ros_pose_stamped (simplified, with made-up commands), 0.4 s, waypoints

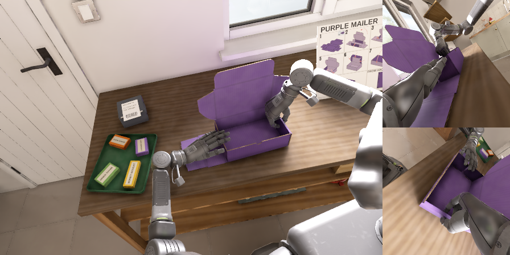R 515 -161 51, -4 -28 -96, 13 95 -28, 0, tips 17 38 123, 20 56 123, 6 44 67, -10 40 60, -21 40 54. L 516 117 -9, -3 -63 -78, -16 77 -62, 29, tips 56 -104 74, 27 -142 98, 4 -153 102, -18 -145 97, -40 -122 85. Base. Camera 37 274 770, 65 -12 -75, -33 -93 -14
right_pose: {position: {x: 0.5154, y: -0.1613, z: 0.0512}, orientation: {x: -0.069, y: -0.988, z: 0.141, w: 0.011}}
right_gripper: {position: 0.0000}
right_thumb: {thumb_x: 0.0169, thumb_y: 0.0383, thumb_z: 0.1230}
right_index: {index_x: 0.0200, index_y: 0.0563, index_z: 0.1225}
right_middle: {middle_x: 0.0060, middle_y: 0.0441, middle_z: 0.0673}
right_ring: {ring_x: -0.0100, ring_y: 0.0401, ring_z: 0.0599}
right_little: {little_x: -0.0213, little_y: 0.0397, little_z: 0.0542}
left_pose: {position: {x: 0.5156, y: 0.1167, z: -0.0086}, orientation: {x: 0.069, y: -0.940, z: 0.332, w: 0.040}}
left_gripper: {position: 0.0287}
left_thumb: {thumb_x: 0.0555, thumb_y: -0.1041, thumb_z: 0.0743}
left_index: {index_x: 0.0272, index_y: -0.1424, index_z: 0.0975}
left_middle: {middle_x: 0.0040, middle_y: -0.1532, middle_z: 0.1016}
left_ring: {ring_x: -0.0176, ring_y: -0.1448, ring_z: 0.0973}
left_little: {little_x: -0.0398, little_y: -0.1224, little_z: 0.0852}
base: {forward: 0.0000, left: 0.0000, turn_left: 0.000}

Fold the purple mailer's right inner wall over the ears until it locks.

right_pose: {position: {x: 0.5151, y: -0.1583, z: 0.0498}, orientation: {x: -0.067, y: -0.988, z: 0.140, w: 0.012}}
right_thumb: {thumb_x: 0.0203, thumb_y: 0.0726, thumb_z: 0.1040}
right_index: {index_x: 0.0210, index_y: 0.0353, index_z: 0.1115}
right_middle: {middle_x: 0.0060, middle_y: 0.0451, middle_z: 0.0634}
right_ring: {ring_x: -0.0100, ring_y: 0.0411, ring_z: 0.0569}
right_little: {little_x: -0.0216, little_y: 0.0414, little_z: 0.0509}
left_pose: {position: {x: 0.5126, y: 0.1176, z: -0.0293}, orientation: {x: 0.075, y: -0.948, z: 0.304, w: 0.051}}
left_gripper: {position: 0.0139}
left_thumb: {thumb_x: 0.0554, thumb_y: -0.1041, thumb_z: 0.0743}
left_index: {index_x: 0.0262, index_y: -0.1224, index_z: 0.1145}
left_middle: {middle_x: 0.0040, middle_y: -0.1533, middle_z: 0.1014}
left_ring: {ring_x: -0.0232, ring_y: -0.1386, ring_z: 0.1029}
base: {forward: 0.0000, left: 0.0001, turn_left: 0.000}
